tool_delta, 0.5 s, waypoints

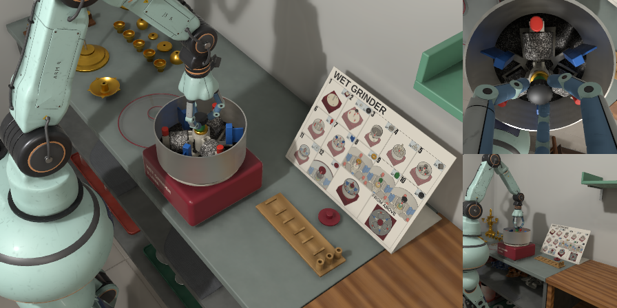R -79 1111 1180, 0 100 0, 55 0 -84, 35, tips 0 -26 147, 25 6 146, -17 18 146. Base. Camera 1365, 0 73 69, 100 0 0

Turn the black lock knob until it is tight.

R500500499500500500593t500453500i539530501m455519501 B500500500
